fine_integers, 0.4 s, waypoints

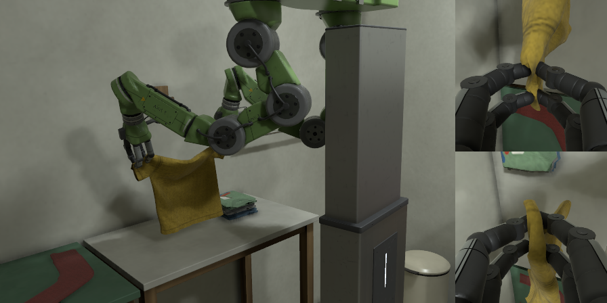R 444 -30 309, 37 -3 -93, -92 10 -38, 0, tips 18 -1 144, 18 9 149, -18 7 148, -18 -8 148. L 477 287 310, 34 -30 -89, -92 10 -38, 0, tips 18 9 144, 18 -6 143, -18 -3 141, -18 9 146. Base. Camera -606 999 579, 69 -70 -20, -72 -70 -4
44368,-3014,30925,-19106,21179,-4085,0,1769,-101,14385,1842,911,14949,-1842,706,14807,-1842,-753,14823,47704,28691,30975,-19420,22790,-7034,0,1829,936,14410,1842,-571,14264,-1842,-334,14147,-1842,935,14609,0,0,0

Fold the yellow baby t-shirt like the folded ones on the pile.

44368,-3014,30925,-19119,21178,-4087,0,1825,2509,12508,1842,-3996,10944,-1842,-4006,11052,-1842,4003,11054,47763,28711,30977,-19424,22789,-7036,0,1867,-1671,12805,1842,2739,11958,-1842,2713,11876,-1842,-2936,11730,0,0,0
